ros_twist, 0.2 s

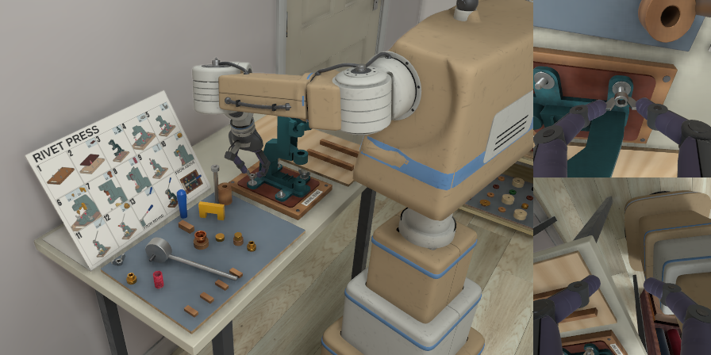R 248 -280 98, 3 24 -97, -99 17 1, 45, tips 0 -31 146, 0 30 146. L 453 144 73, 8 -23 -97, 94 34 0, 29, tips 0 22 146, 0 -23 146. Base. Camera -436 931 853, 60 -57 -56, -69 -72 0

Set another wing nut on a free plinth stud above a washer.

right_twist: {linear: {x: 0.000, y: 0.000, z: 0.000}, angular: {x: 0.00, y: 0.00, z: 0.00}}
right_gripper: {position: 0.045}
right_thumb: {thumb_x: 0.000, thumb_y: 0.000, thumb_z: 0.000}
right_index: {index_x: 0.000, index_y: 0.000, index_z: 0.000}
left_twist: {linear: {x: 0.002, y: -0.001, z: -0.004}, angular: {x: 0.03, y: 0.04, z: 0.00}}
left_gripper: {position: 0.014}
left_thumb: {thumb_x: 0.000, thumb_y: 0.000, thumb_z: 0.000}
left_index: {index_x: 0.000, index_y: 0.000, index_z: 0.000}
cmd_vel: {linear: {x: 0.000, y: 0.000}, angular: {z: 0.00}}
